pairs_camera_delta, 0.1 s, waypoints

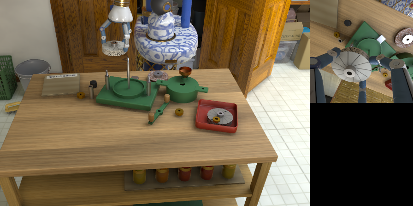R -142 -236 1232, -12 88 47, 99 13 2, 79, tips 0 -59 146, 21 15 143, -48 32 146. Base. Camera 761, 2 -81 -59

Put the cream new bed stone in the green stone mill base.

position x=+44 y=+6 z=-12 rotation rx=-0.1 ry=+0.1 rz=-0.3 grip=-15 thumb thumb_x=+0 thumb_y=+33 thumb_z=-6 index index_x=-4 index_y=-3 index_z=-1 middle middle_x=+31 middle_y=-41 middle_z=-13 | base forward=+0 left=+0 turn_left=+0.0
